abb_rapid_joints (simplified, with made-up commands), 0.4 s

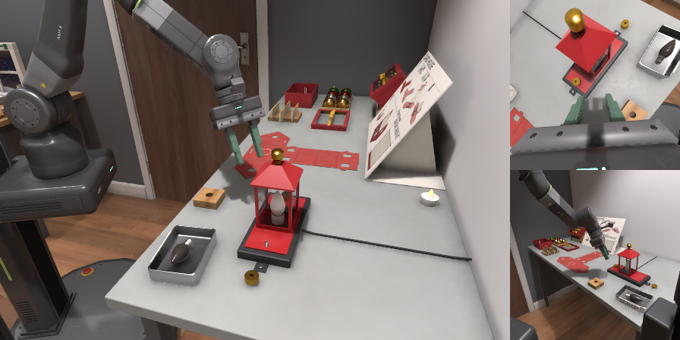R joints 12 38 92 -30 37 85, 578 -233 129, 21 -35 -91, -95 -29 -11, 39. Torso joints 430. Base. Camera 521 -906 451, 9 88 -47, 99 -12 -4
MoveAbsJ [11.7,38.4,91.7,-30.1,36.7,84.6], v10, fine, tool0;
g_MoveTo 38.6;
Set_torso [430.0];
Set_base [0.0,0.0,0.0];

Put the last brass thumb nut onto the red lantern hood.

MoveAbsJ [23.4,36.1,90.5,-5.6,31.1,26.9], v300, fine, tool0;
